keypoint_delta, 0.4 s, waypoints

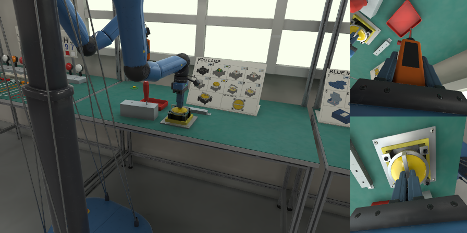R 40 476 1257, -1 100 0, -36 0 -93, 7. L -152 245 1475, 26 96 8, -27 -1 96, 46. Base. Camera 567, 1 40 92, 100 -3 0

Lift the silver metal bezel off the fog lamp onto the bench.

R502464499498499494503499507 L500499500502500490497500509
